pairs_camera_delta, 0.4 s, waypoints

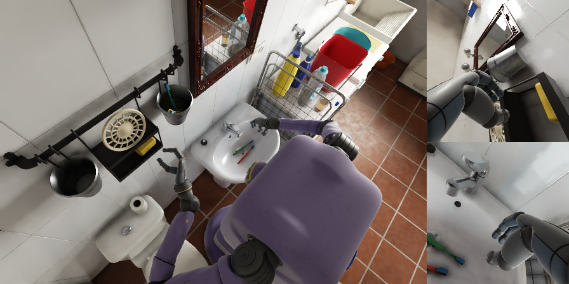R 283 -91 1518, -4 44 90, -61 -72 33, 26, tips 17 19 105, 26 61 106, 7 61 106. L -182 51 847, -85 -53 -4, -53 85 3, 26, tips 17 -19 106, 26 -61 106, 7 -61 106. Camera 2173, 7 -45 -89

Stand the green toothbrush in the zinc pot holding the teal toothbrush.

R: position x=-3 y=+18 z=+33 grip=+1 thumb thumb_x=+0 thumb_y=-1 thumb_z=+1 index index_x=+0 index_y=+0 index_z=+0 middle middle_x=+0 middle_y=+0 middle_z=+0 | L: position x=-3 y=+17 z=+34 rotation rx=+0.2 ry=-0.2 rz=+0.0 grip=+1 thumb thumb_x=+0 thumb_y=+0 thumb_z=+0 index index_x=+0 index_y=+0 index_z=+0
